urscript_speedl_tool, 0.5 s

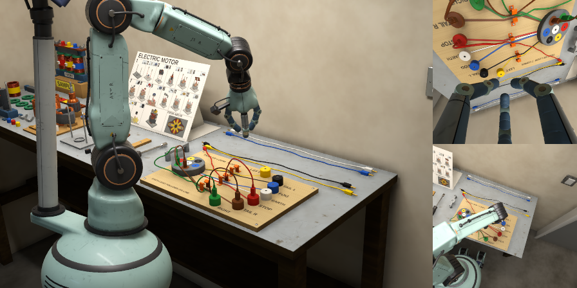R 56 581 1516, 6 95 31, -7 -30 95, 25, tips 0 -20 146, 18 10 147, -18 10 147. Base. Camera 782, -2 38 92, 100 5 0

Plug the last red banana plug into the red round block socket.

speedl(in_tool([0.102, 0.175, 0.084, -0.33, 0.23, 1.89]), a=5)
rq_move(209)
set_thumb([0.000, 0.000, 0.000])
set_index([0.000, 0.000, 0.000])
set_middle([0.000, 0.000, 0.000])
set_base([0.000, 0.000, 0.000])
